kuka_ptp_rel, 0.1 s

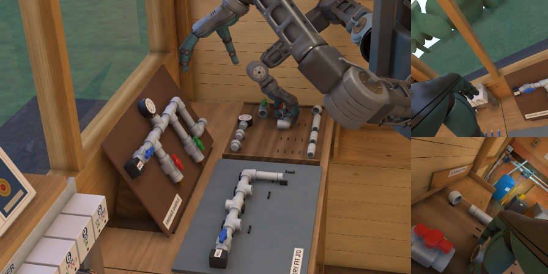R joints 37 92 -73 102 102 -88 -155, 239 -525 35, 0 0 -100, -95 32 0, 22, tips 15 21 124, 15 73 125, 6 44 74, -10 40 66. L joints 111 34 -70 88 -104 101 -130, 566 143 554, 0 0 -100, -100 0 0, 96, tips 15 12 123, 21 -106 124, 4 -106 125, -13 -107 122. Torso joints 629. Base. Camera 686 1536 1107, -6 -88 -47, -99 10 -5

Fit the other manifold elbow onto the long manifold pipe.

R: GRIP(16.7)
